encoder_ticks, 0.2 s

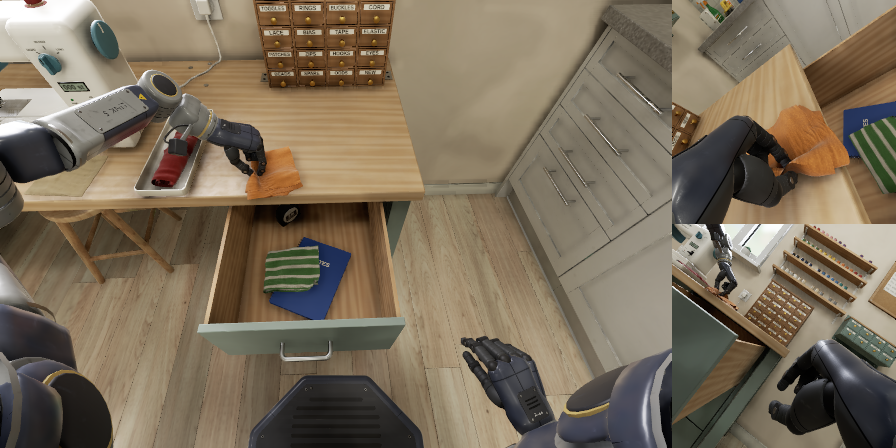R joints 62 -36 27 107 96 -106 -107, 224 -240 169, 70 25 -67, 63 23 75, 6, tips 16 32 124, 16 61 125, 6 43 75, -10 40 66, -21 39 59. L joints 36 89 -108 50 -35 64 98, 603 190 243, 1 -9 -100, -20 98 -9, 0, tips 17 -38 123, 18 -55 124, 7 -45 63, -10 -43 56, -22 -42 51. Torso joints 427. Base. Head 0 55. Camera 104 1 744, 57 0 -82, 0 -100 0
2750,1640,2354,3269,3145,841,830,6,16,32,124,16,61,125,6,43,75,-10,40,66,-21,39,59,2458,3064,819,2613,1644,2772,3167,0,17,-38,123,18,-55,124,7,-45,63,-10,-43,56,-22,-42,51,427,0,0,2048,2048,2674

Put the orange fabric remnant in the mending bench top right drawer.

2750,1640,2354,3269,3146,840,830,6,15,32,124,16,61,125,6,43,75,-10,40,66,-21,39,59,2459,3070,820,2616,1645,2775,3172,0,17,-54,117,19,-41,118,7,-45,63,-10,-43,56,-21,-41,52,427,0,0,2048,2049,2674
